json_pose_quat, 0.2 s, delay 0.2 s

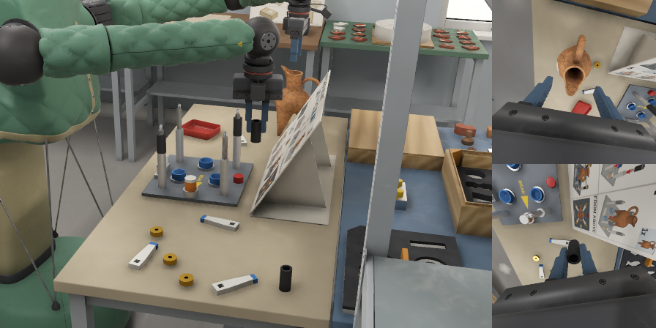R 826 -309 231, 1 0 -100, 96 29 1, 22. L 781 263 256, 0 -1 -100, 8 -100 1, 78. Camera 1192 -1593 752, -26 87 -42, 95 30 3
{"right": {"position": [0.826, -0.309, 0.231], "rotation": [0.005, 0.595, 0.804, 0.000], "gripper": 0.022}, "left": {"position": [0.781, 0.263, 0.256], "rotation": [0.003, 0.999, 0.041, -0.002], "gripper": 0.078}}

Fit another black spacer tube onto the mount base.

{"right": {"position": [0.746, -0.267, 0.251], "rotation": [-0.001, 0.509, 0.861, 0.002], "gripper": 0.000}, "left": {"position": [0.780, 0.263, 0.256]}}
